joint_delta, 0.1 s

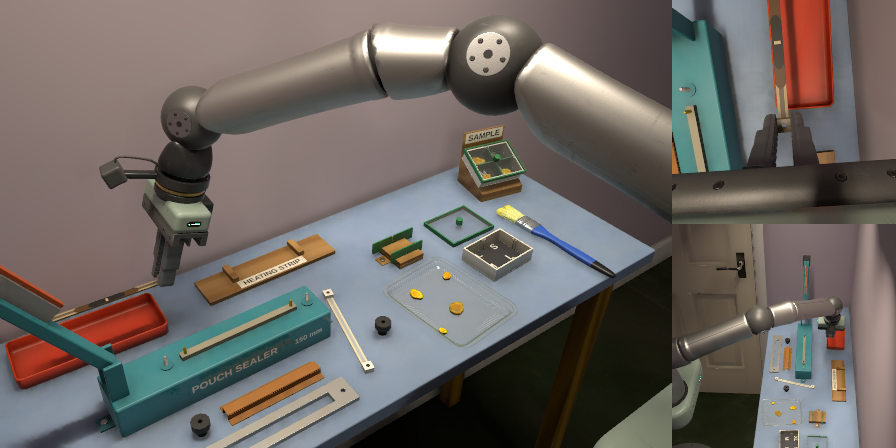R joints -13 69 37 53 -22 56 -50, 658 393 101, 1 31 -95, 100 -6 -1, 13. Torso joints 472. Camera -42 614 685, 66 -48 -58, -58 -81 1

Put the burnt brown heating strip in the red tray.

R446569493350498553490494
